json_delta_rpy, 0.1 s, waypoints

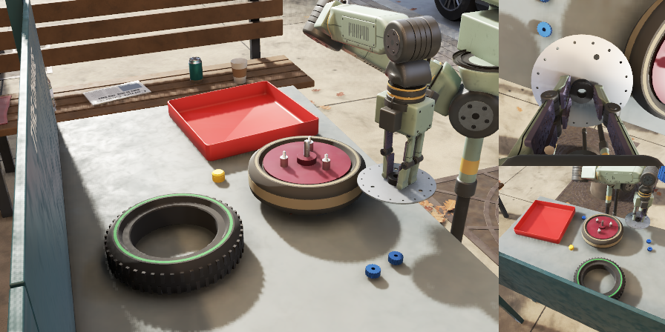R 513 161 1002, 0 0 -100, 38 -93 1, 29. Camera 1036 962 1547, -25 -83 -49, -95 31 -4

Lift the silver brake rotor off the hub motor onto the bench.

{"arm": {"position": {"x": -5.6, "y": 9.7, "z": -82.2}, "rotation": {"roll": 0.4, "pitch": 0.1, "yaw": -0.1}, "grip": 0.00}}
